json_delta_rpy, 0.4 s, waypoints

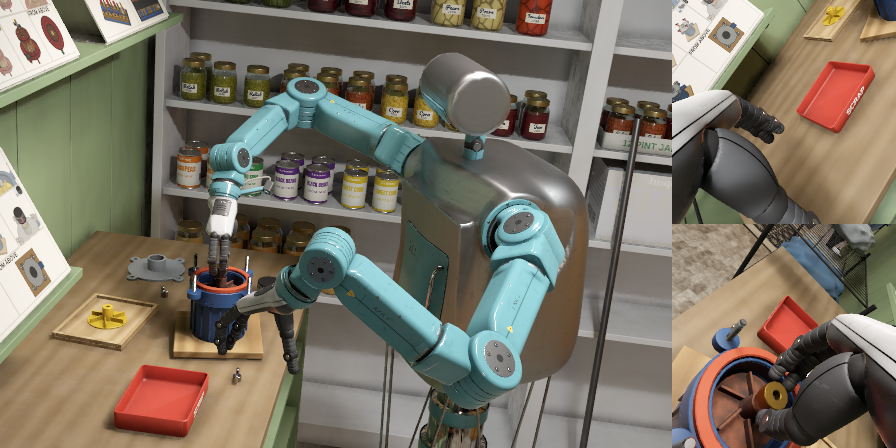R 486 -190 1028, 0 -1 -100, 42 91 -1, 29, tips 15 25 124, 24 69 126, 6 69 125. L 528 291 1090, 0 0 -100, -71 71 0, 96, tips 15 12 123, 21 -106 124, 4 -106 125. Base. Camera 861 1459 1760, -33 -88 -35, -94 31 9

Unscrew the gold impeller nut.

{"right": {"position": {"x": -1.7, "y": 0.5, "z": -0.3}, "rotation": {"roll": 0.5, "pitch": 0.1, "yaw": -26.8}, "thumb": {"thumb_x": 0.1, "thumb_y": -0.2, "thumb_z": 0.0}, "index": {"index_x": 0.0, "index_y": 0.1, "index_z": 0.0}, "middle": {"middle_x": 0.0, "middle_y": -0.5, "middle_z": -0.1}}, "left": {"position": {"x": 0.0, "y": 0.2, "z": -0.1}}, "base": {"forward": -0.1, "left": -0.1, "turn_left": 0.0}}
